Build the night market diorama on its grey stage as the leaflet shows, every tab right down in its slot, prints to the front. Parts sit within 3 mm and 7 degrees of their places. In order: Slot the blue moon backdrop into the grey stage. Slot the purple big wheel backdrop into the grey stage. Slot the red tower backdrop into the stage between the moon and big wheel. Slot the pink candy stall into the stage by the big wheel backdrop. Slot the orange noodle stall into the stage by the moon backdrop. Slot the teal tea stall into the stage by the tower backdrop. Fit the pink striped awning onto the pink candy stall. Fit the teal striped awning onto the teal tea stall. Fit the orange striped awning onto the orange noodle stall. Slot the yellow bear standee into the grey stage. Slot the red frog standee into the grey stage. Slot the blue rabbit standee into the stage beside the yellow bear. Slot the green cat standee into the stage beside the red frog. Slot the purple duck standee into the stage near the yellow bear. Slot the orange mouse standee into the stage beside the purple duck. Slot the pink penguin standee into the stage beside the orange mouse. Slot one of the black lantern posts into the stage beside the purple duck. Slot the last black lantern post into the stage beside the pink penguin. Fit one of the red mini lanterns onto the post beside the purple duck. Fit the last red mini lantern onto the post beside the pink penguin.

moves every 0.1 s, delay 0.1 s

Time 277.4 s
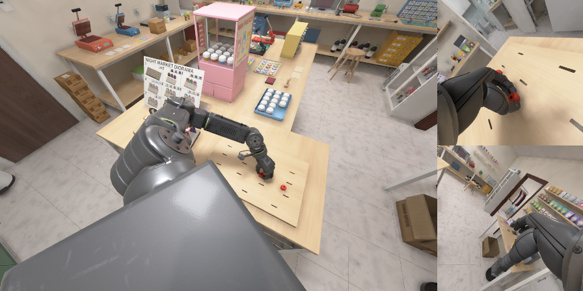C554 R637541217532592521577461550081t513490603i518589604m503590605r489590602l476588586e575531130 L549655323500600500427500568017t513477604i520447605m505446606r492466554l482467549e465585347 E557554

L499493500i499505499m500507498r500500498l501499498
L499490499r500500498
L499487499t500488496r500500498l500500498
L499485500i499506498m500507497r500500498l500500498
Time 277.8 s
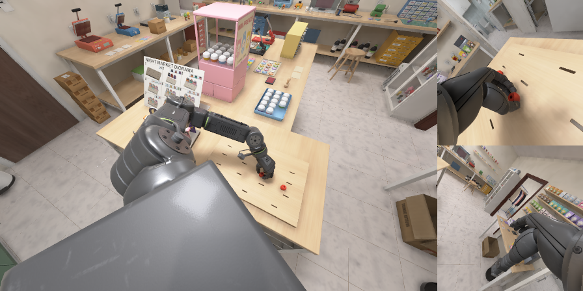C554 R637541217532592521577461550081t513490603i518589604m503590605r489590602l476588586e575531130 L549653322500600500427500568017t513477605i520447605m505446606r492466552l483466547e464584347 E557554

L499484500t500487496m500508497r500500498
L499485500r500500498l500500498
L500488500r500499498
L500491500t501486496r500499498l500499498
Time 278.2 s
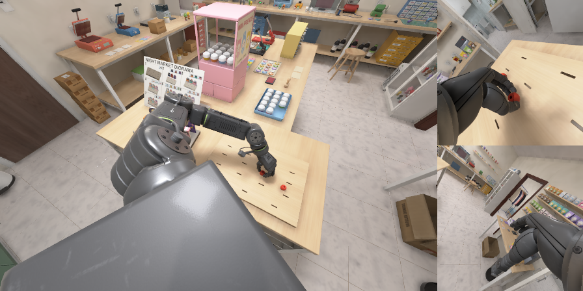C554 R637541217532592521577461550081t513490603i518589604m503590605r489590602l476588586e575531130 L549649323500600500427500568017t512477604i520448605m505446606r492466549l482467544e463582348 E557554

hold
Lr500499499
Lt501485496i499506498l500499500
Lm500509496
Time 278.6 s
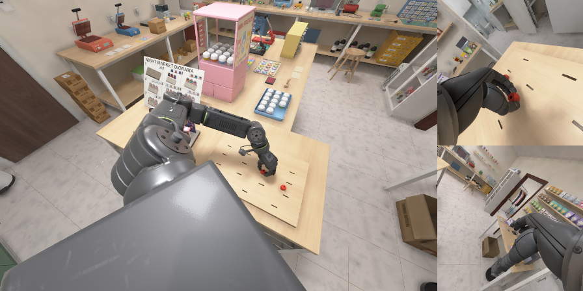C554 R637541217532592521577461550081t513490603i518589604m503590605r489590602l476588586e575531130 L549647323500600500427500568017t512477604i520448605m505446606r492464547l482465543e463581348 E557554

hold
hold
L497494500500499500500
L495488502500498500500
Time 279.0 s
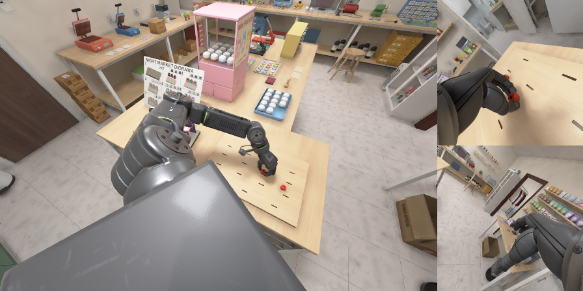C554 R637541217532592521577461550081t513490603i518589604m503590605r489590602l476588586e575531130 L549647323500600500427500568017t512477604i520448605m506447606r492464547l482465543e463581348 E557554

L491485505500496500500
L485486508500494500500
L470488518500489500500
L453490528500483500500
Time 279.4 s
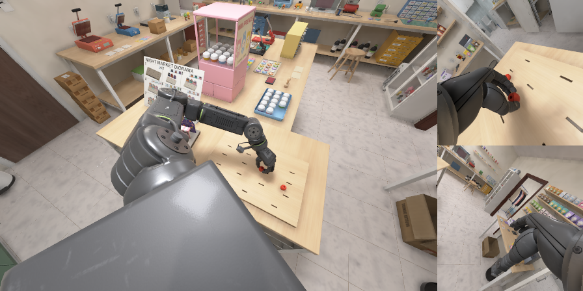C554 R637541217532592521577461550081t513490603i518589604m503590605r489590602l476588586e575531130 L544642325500600500423500563017t512477604i520448605m506447606r492464547l482465543e457576349 E557554

L438491537500477499500
L428492542500473499500
L423492544501471500500
L421492544501471500500
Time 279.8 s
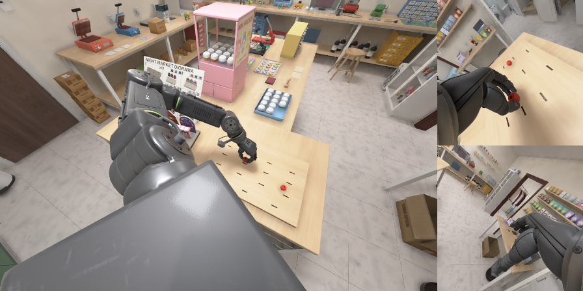C554 R637541217532592521577461550081t513490603i518589604m503590605r489590602l476588586e576531130 L523640338501600500408501539017t512477604i520448605m506447606r492464547l482465543e439558346 E557554

L420492543501471500500
L419492542501470500500
L417492541501469500500
L415493539501469500500
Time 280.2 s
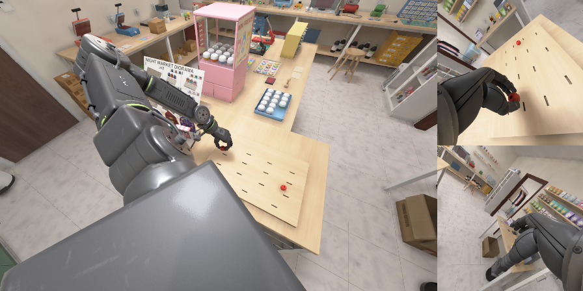C554 R637541217532592521577461550081t513490603i518589604m503590605r489590602l476588586e576531130 L498637352501600501400501508017t512477604i520448605m506447606r492464547l482465543e427540337 E557554

L414493534501469500500e451494448
L413494530500470500500e453503445
L413494526500470500500e458507444
L414494524500470500500e464511445
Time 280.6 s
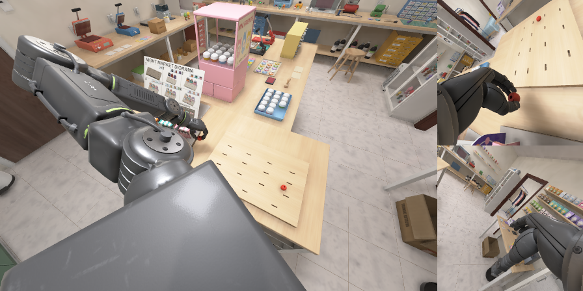C554 R637541217532592521577461550081t513490603i518589604m503590605r489590602l476588586e576531130 L470635363501600503404502474017t512477604i520448605m506447606r492464547l482465543e412539320 E557554

L413495521500470500500e471509448
L412494519500470500500e478507454
L411494517501470500500e484507462
L411493516501470500500
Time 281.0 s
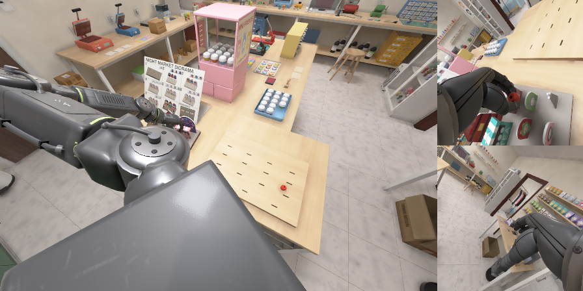C554 R637541217532592521577461550081t513490603i518589604m503590605r489590602l476588586e576531130 L442633370501600503418502443017t512477604i520448605m506447606r492464547l482465543e403542304 E557554

L411493515501470501500
L410492514501470501500
L410492512501471501500e494513482
L412493511501472501500e496514487
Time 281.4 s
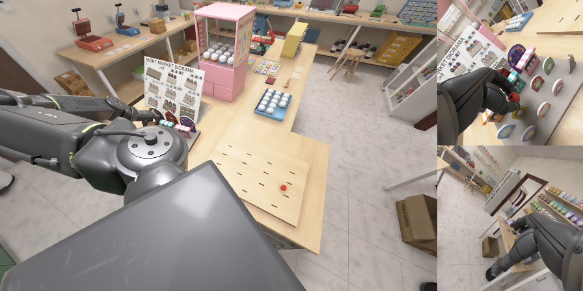C554 R637541217532592521577461550081t513490603i518589604m503590605r489590602l476588586e576531130 L413631375500600503441503419017t512477604i520448605m506447606r492464547l482465543e401545296 E557554

L424498509501475501500e498515493
Re500500500 L441504507501480501500e499519498
L462509504500487501500e500519501
L480511503500492502500
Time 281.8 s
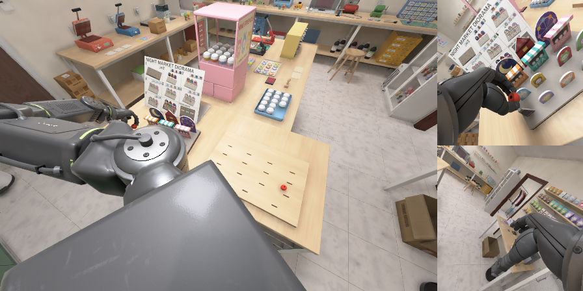C554 R637541217532592521577461550081t513490603i518589604m503590605r489590602l476588586e576531130 L392632377499600504462503408017t512477604i520448605m506447606r492464547l482465543e400552294 E557554

L492510502
L498507501
L499504500
L500502500
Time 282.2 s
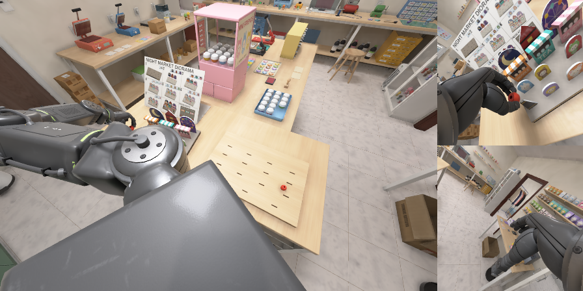C554 R637541217532592521577461550081t513490603i518589604m503590605r489590602l476588586e576531130 L389635377498600503465502406017t512477604i520448605m506447606r492464547l482465543e400554295 E557554

hold
hold
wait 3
L502499500
hold
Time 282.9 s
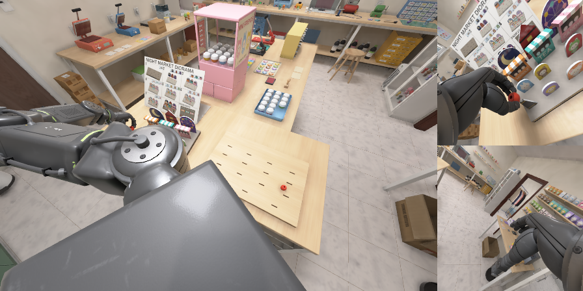C554 R637541217532592521577461550081t513490603i518589604m503590605r489590602l476588586e576531130 L389635378497600503465502406017t512477604i520448605m506447606r492464547l482465543e400554295 E557554

hold
hold
L501501500500500499500
L501503501499500499500
L501504501
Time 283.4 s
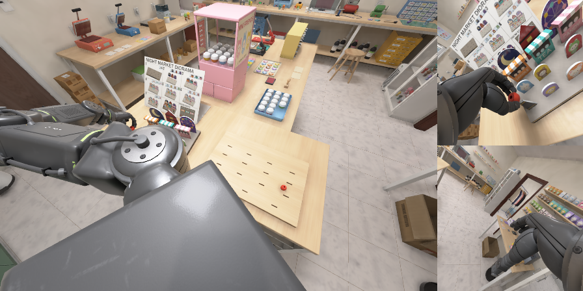C554 R637541217532592521577461550081t513490603i518589604m503590605r489590602l476588586e576531130 L390636378498600503465502406017t512477604i520448605m506447606r492464547l482465543e400555295 E557554

L501504501
L500504500
L500504499
L500505499
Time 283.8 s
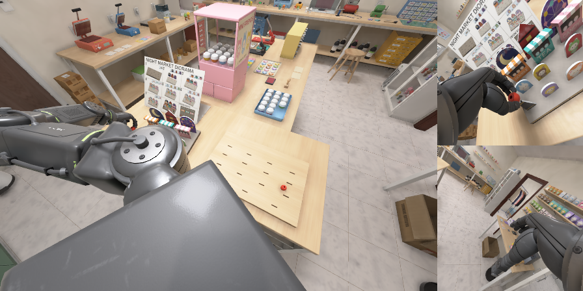C554 R637541217532592521577461550081t513490603i518589604m503590605r489590602l476588586e576531130 L390637378498600503465502406017t512477604i520448605m506447606r492464547l482465543e400556296 E557554

L500506499
L500506500
L500506500
L500505500
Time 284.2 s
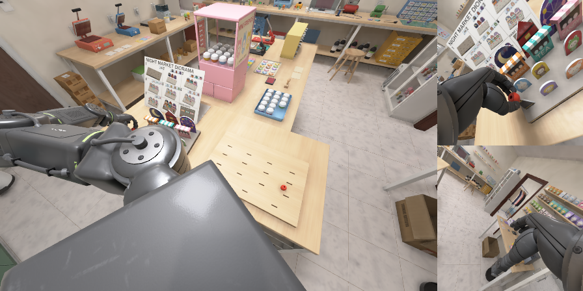C554 R637541217532592521577461550081t513490603i518589604m503590605r489590602l476588586e576531130 L390639378498600503465502406017t512477604i520448605m506447606r492464547l482465543e401558296 E557554

L500504500
hold
hold
hold
hold
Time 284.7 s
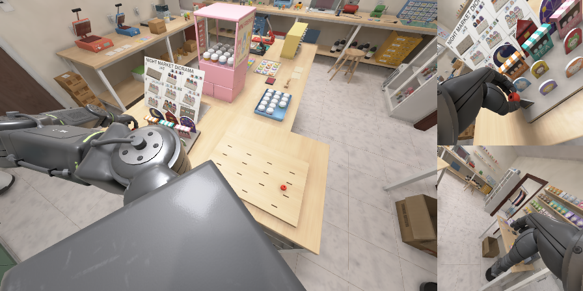C554 R637541217532592521577461550081t513490603i518589604m503590605r489590602l476588586e576531130 L390640378498600503465502406017t512477604i520448605m506447605r492464547l482465543e401559297 E557554

L500500500t501492498i500503499m500504499
Lt500499500i500500501m500501500
L500499499t500501500i500499500m500499500
Lt500502500i500498500m500498500
L500498500t500502500m500498500
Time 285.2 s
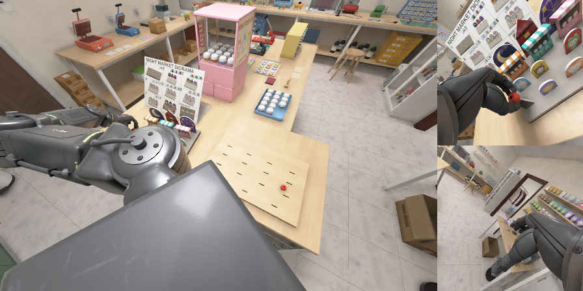C554 R637541217532592521577461550081t513490603i518589604m503590605r489590602l476588586e576531130 L390640378498600503465502406020t512479605i520447605m506445606r492464547l482465543e401558296 E557554

L501496500t500502500i500497500m500497500
L501488500t500506500i500492500m500492499r500500501l500501502
L501480499500501500500t500504500m500493499r500503503
L503476498500503500500r500502505l501502505
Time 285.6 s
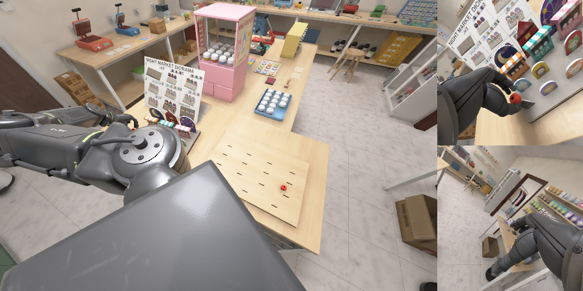C554 R637541217532592521577461550081t513490603i518589604m503590605r489590602l476588586e576531130 L390637378498600503465502406031t512483605i520440605m506438605r492465549l482466544e400556296 E557554

L508477496500506500500m500499500r500501503l500500503
L518482493500512500500i500499500r500500502l500500503
L528488489500518500500r500500502e498491491
Re500500500 L543494483500527500500e498495491
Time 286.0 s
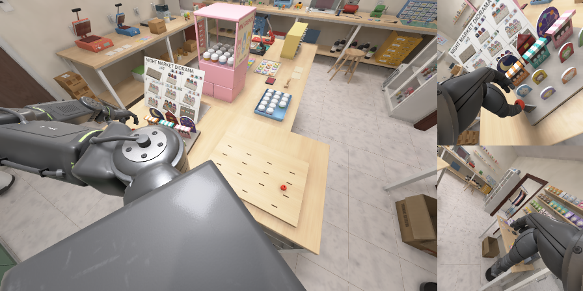C554 R637541217533592521577461550081t513490603i518589604m503590605r489590602l476588586e576531130 L393631377498600503457502410034t512484605i520438605m506437605r492466552l482466548e400552294 E557554

L555498479500535499500r500500502l500500501e498499492
L564501475500540499500r500500502l501501502
L568502473499542499500
L570502473499543499500
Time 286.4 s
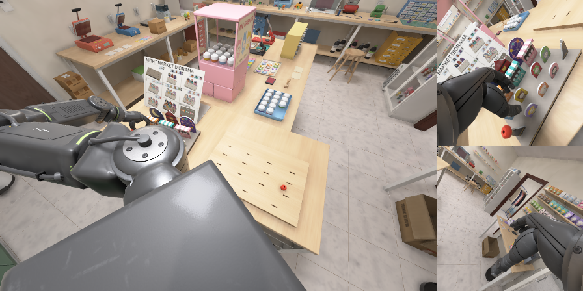C554 R637541217532592521577461550081t513490603i518589604m503590605r489590602l476588586e576531130 L413630369499600503423502436034t512484605i520438605m506437605r492467555l482467550e399551291 E557554

L571502472499543499500
L573503472499543500500e504499516
L575503471499543500500e505496523
L577503469499543500500e507496529
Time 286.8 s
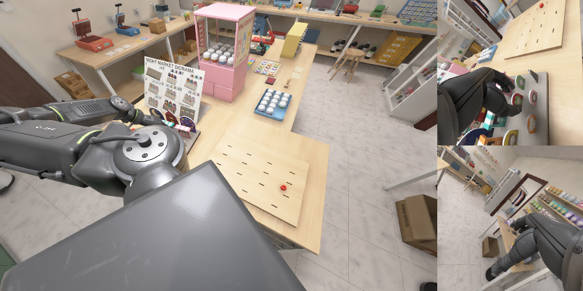C554 R637541217532592521577461550081t513490603i518589604m503590605r489590602l476588586e576531130 L437631360500600503402501478034t512484605i520438605m506437605r492467555l482467550e400550295 E557554

L579503469499543499500e510497536
L581503468499543499500
L582503467499542499500
L583503467499540500500
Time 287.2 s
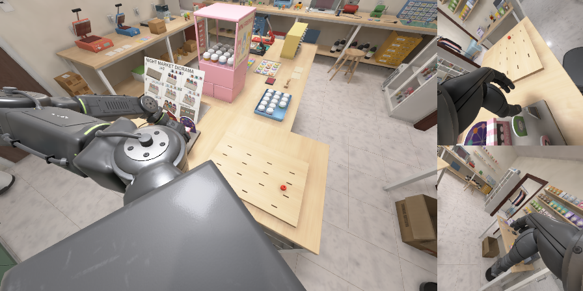C554 R637541217532592521577461550081t513490603i518589604m503590605r489590602l476588586e576532130 L462633350501600502403500526034t512484605i520438605m506437605r492467555l482467550e404550308 E557554

L583502467499539500500
L583502466499537500500
L583502466499535500500
L583503466500533499500
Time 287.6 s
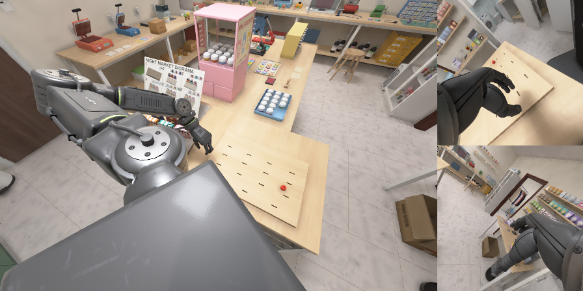C554 R637541217532592521577461550081t513490603i518589604m503590605r489590602l476588586e576532130 L486634341501600501419500559034t512484605i520438605m506437605r492467555l482467550e412551323 E557554

L584503466500531499500
L583502466500529499500
L583502466500528500500
L583502466500526500500
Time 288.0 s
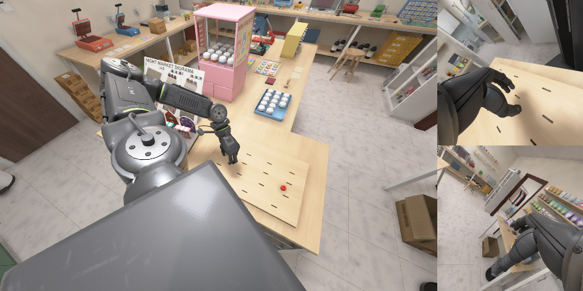C554 R637542217532592521577461550081t513490603i518589604m503590605r489590602l476588586e576532130 L512635331501600500444500583034t512484605i520438605m506437605r492467555l482467550e434554343 E557554

L583502465500525500500
L584502465500523499500e604511517
L583502465500522499500e604509506
L583503466500521499500e601509495
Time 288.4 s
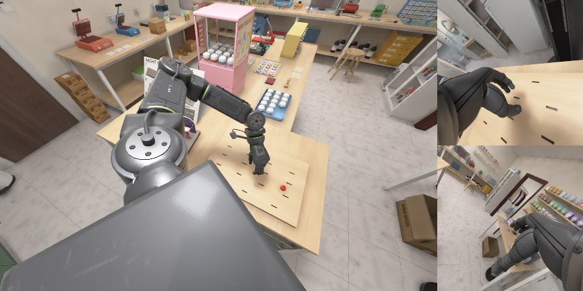C554 R637541217532592521577462550081t513490603i518589604m503590605r489590602l476588586e575532130 L542636319500600500472500596034t512484605i520438605m506437605r492467555l482467550e473559355 E557554

L580505468501519499500e598512484
L569512471501516499500
L556520476500513499500
L537525484500509499500
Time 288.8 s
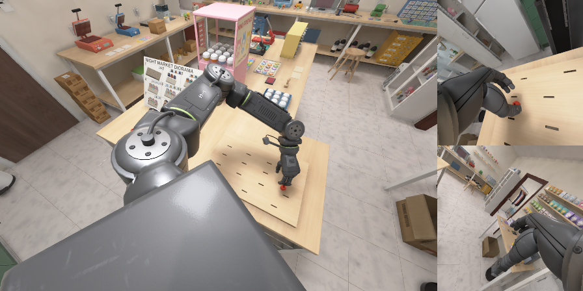C554 R637541217532592521577462550081t513490603i518589604m503590605r489590602l476588586e575532130 L565639310499600500491500600034t512484605i520438605m506437605r492467555l482467550e501564349 E557554

L521526491500506499500
L509523496
L503518498
L501512500
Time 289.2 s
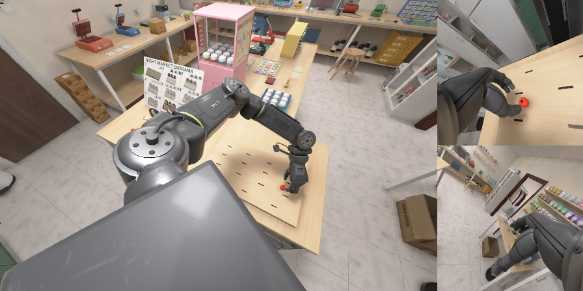C554 R637541217532592521577461550081t513490603i518589604m503590605r489590602l476588586e575532130 L571647308499600499497501600034t512484605i520438605m506437605r492467555l482467550e508570345 E557554

L500507500
hold
L499501500
hold
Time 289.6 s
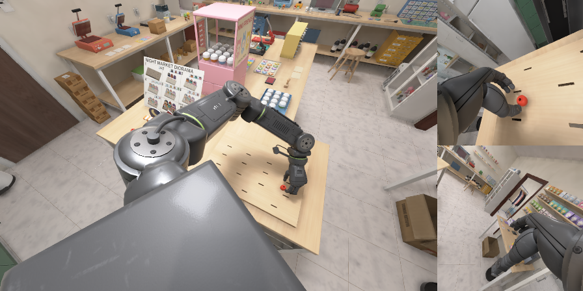C554 R637541217532592521577461550081t513490603i518589604m503590605r489590602l476588586e575532130 L571649308500600500497500600034t512484605i520438605m506437605r492467555l482467550e509571344 E557554

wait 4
L497499500
hold
hold
hold
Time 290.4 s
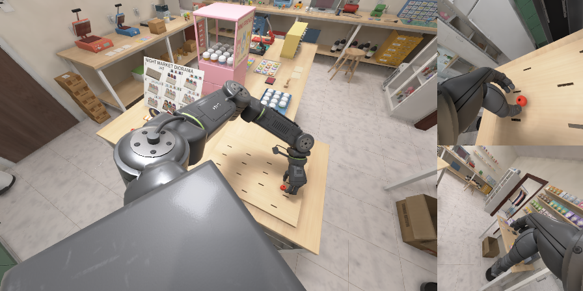C554 R637541217532592521577461550081t513490603i518589604m503590605r489590602l476588586e575532130 L570649308500600500497500600034t512484605i520438605m506437605r492467555l482467550e508571344 E557554

hold
L498504501
L498509501
L498513500
L498514500e504505496
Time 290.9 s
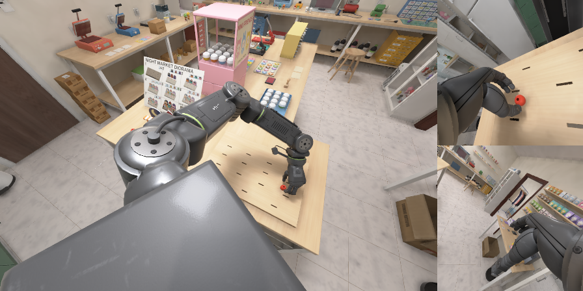C554 R637541217532592521577461550081t513490603i518589604m503590605r489590602l476588586e575532130 L570651308500600500497500600034t512484605i520438605m506437605r492467555l482467550e509573344 E557554

L498513500
L499510500
L499507500
L499504500
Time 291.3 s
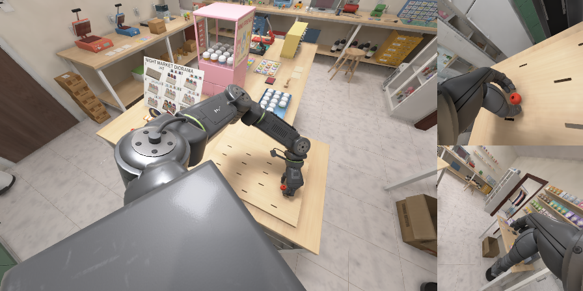C554 R637541217532592521577461550081t513490603i518589604m503590605r489590602l476588586e575532130 L570655308500600500497500600034t512484605i520438605m506437605r492467555l482467550e510574343 E557554

hold
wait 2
Lt500497500i500503500m500503500
Lt500494500i500505500m500505500
Li500505500
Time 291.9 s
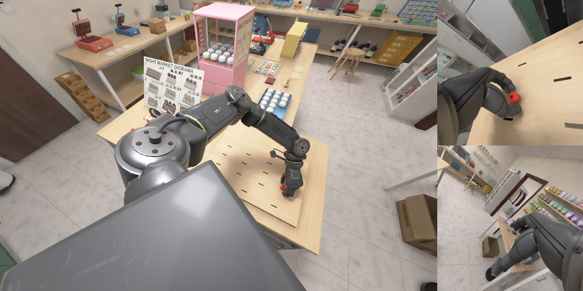C554 R637541217532592521577461550081t513490603i518589604m503590605r489590602l476588586e575532130 L570655308500600500497500600031t512483605i520439605m506439605r492467555l482467550e510574343 E557554

Lt500495500i500505500m500505500
Lt500495500i500505500m500505500
Li500505500m500505500
Lt500501500i500505500m499500500
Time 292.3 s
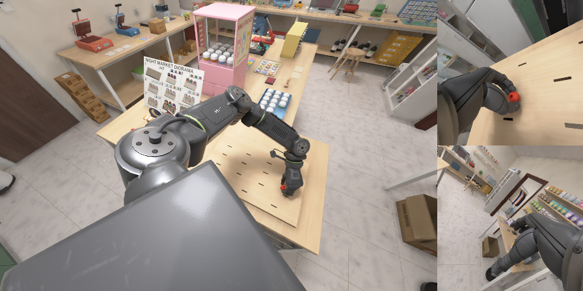C554 R637541217532592521577461550081t513490603i518589604m503590605r489590602l476588586e575532130 L570655308500600500497500600020t512478605i520445605m506444605r492467555l482467550e510574343 E557554

Lt501496499i499502499m500502499
Lt501489497i499503499m500504498r500500499l500500498
Lt502484495i499505498m500507497r500500497
Lt501488497i499505499m500505499
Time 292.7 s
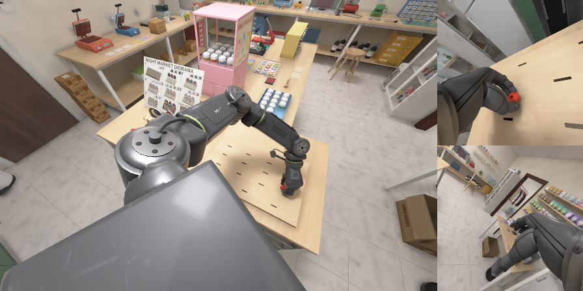C554 R637541217532592521577461550081t513490603i518589604m503590605r489590602l476588586e575532130 L570655308500600500497500600019t512477605i520446605m506445605r492467555l482467550e510574343 E557554

L499498500m499506498l501500498
L499495500i499506498r500500498
L499492500r500500498l501500498
L499489500t501489497m500506498r500500498l500500498
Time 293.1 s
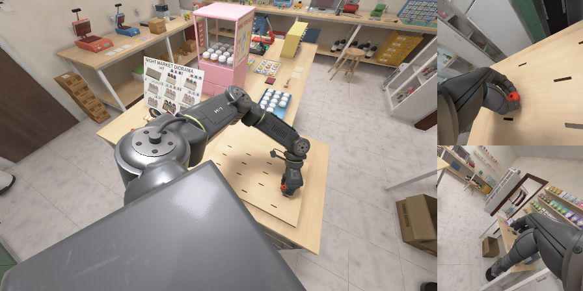C554 R637541217532592521577461550081t513490603i518589604m503590605r489590602l476588586e575532130 L570655308500600500497500600017t513476604i520446605m505446605r492467552l483467547e510574343 E557554

L499486500t501488497r500500498l500500498
L499484500r500500498l500500498
L498484500r500499498
L498486500t501487496i499506498l500499498
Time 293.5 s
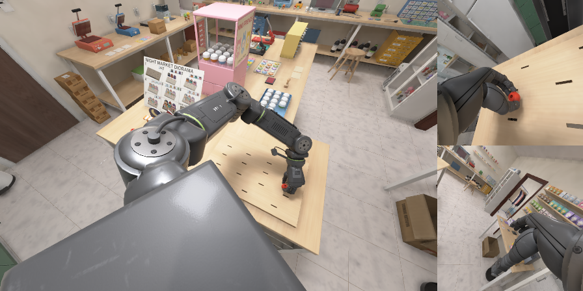C554 R637541217532592521577461550081t513490603i518589604m503590605r489590602l476588586e575532130 L570651308500600500497500600017t513476604i520446605m505446605r492467550l483467545e509572344 E557554

L499489500
L499493500r499499499
L499496500t500487496i499507498m500507497l500499499
hold
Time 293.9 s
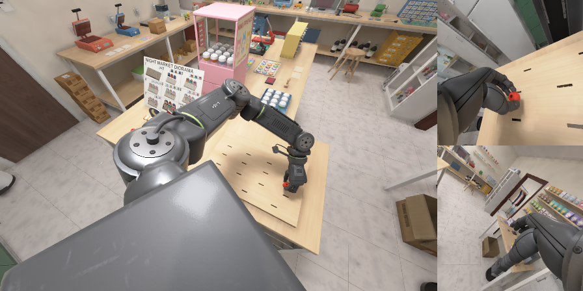C554 R637541217532592521577461550081t513490603i518589604m503590605r489590602l476588586e575532130 L570647308500600500497500600017t513476604i520446605m505445605r492465548l482466543e508570345 E557554

Lt500486496r500499499
hold
Lr500499499
hold
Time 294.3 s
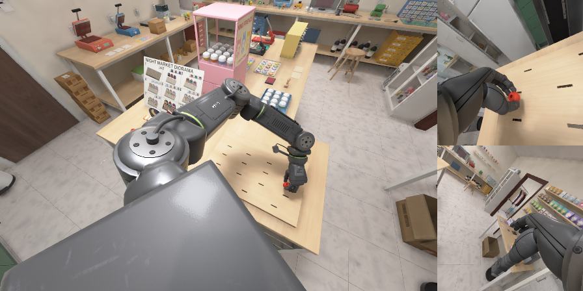C554 R637541217532592521577461550081t513490603i518589604m503590605r489590602l476588586e575532130 L570647308500600500497500600017t512476604i520446605m505446605r492465547l482465543e508570345 E557554

hold
L497494501
L495488502500499500500
L490485503500497500500
L483485506500495500500
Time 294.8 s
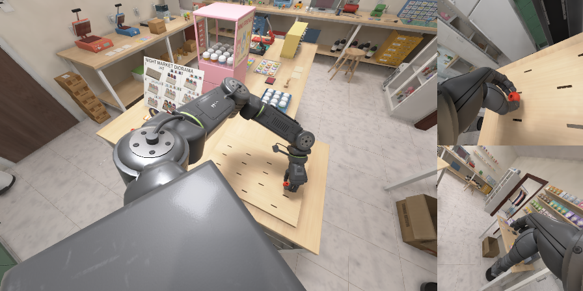C554 R637541217532592521577461550081t513490603i518589604m503590605r489590602l476588586e575532130 L569645308500600500496500600017t512476604i520447605m505446605r492464547l482465543e506568346 E557554

L465487513500490500500e462484518
L447488521500485500500e442483522
L430489527500481500500e420481522
L420490530499478500500e405482516
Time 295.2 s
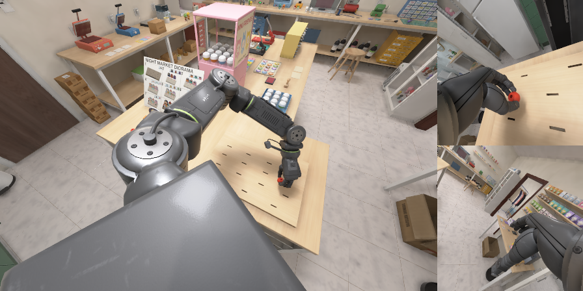C554 R637541217532592521577462550081t513490603i518589604m503590605r489590602l476588586e575532130 L558641313500600501484499599017t512476604i520447605m505446605r492464547l482465543e489563353 E557554

L415490531499477500500e398483506
L413490531499476500500
L413490531499476500500
L413491531499476500500
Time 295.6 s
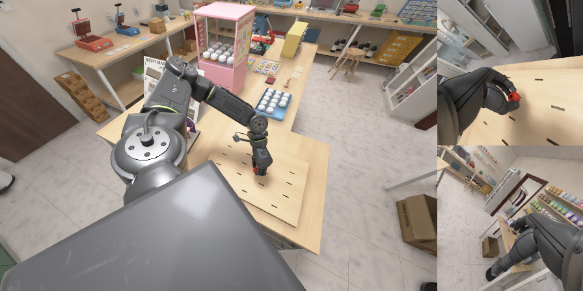C554 R637541217532592521577461550081t513490603i518589604m503590605r489590602l476588586e575531130 L532637323501600500459500591017t512476604i520447605m505446605r492464547l482465543e456557353 E557554

L412491531499477501500t502485496m500508497
L412491532499477501500
L412491532500476501500
L412491532500476501500e430487438
